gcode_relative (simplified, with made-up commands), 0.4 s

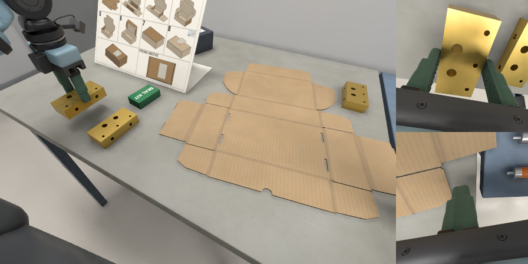R 467 -272 49, 0 -1 -100, 1 -100 1, 0. L 498 449 80, -1 0 -100, -23 -97 1, 55. Base. Head 19 47. Camera 214 26 369, 65 22 -73, 32 -95 0

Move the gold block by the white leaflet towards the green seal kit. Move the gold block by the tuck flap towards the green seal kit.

T1 G91 G1 X0.0 Y0.0 Z0.0 A0.0 B0.0 C0.0 S0.5
T2 G91 G1 X7.3 Y41.5 Z-36.5 A0.0 B-0.1 C-0.6 S44.8
